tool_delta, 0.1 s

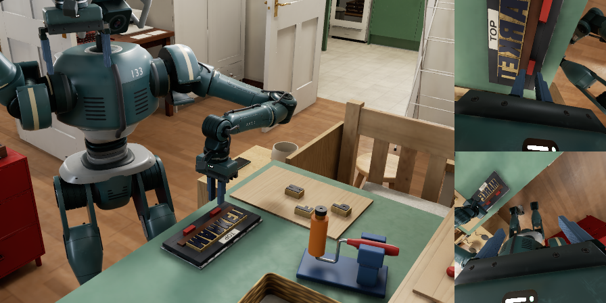R -316 298 1022, 0 100 0, -88 0 -47, 110. L -24 712 1152, 0 100 -3, -79 1 61, 21. Base. Camera 1627, 0 44 90, 100 -1 0

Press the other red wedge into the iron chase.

R500500500 L500498447500500500500 B500500500
